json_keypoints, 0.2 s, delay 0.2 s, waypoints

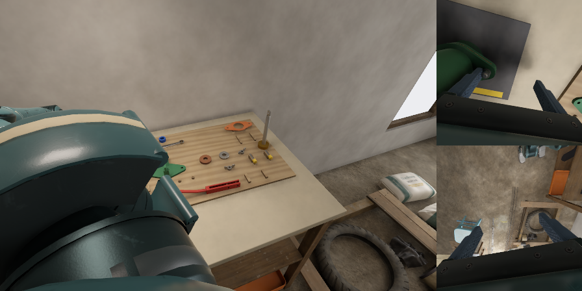R 356 -383 429, 0 0 -100, 0 100 0, 110. L -13 774 76, 0 -1 -100, 97 -24 0, 100. Base. Head 54 40. Camera 78 69 615, 45 62 -64, 81 -58 0
{"right": {"points": [356.2, -382.6, 548.7, 356.2, -447.5, 428.7, 356.2, -317.5, 428.8]}, "left": {"points": [-12.6, 774.6, 195.6, 45.4, 759.1, 75.6, -71.1, 788.3, 75.6]}, "base": [0.0, 0.0, 0.000], "head": [0.949, 0.700]}

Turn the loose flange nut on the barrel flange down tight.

{"right": {"points": [356.7, -382.4, 548.2, 356.7, -447.4, 428.2, 356.7, -317.4, 428.2]}, "left": {"points": [4.6, 786.0, 196.6, 62.3, 770.7, 76.5, -53.9, 800.7, 76.8]}, "base": [0.1, 0.1, 0.000], "head": [0.947, 0.700]}
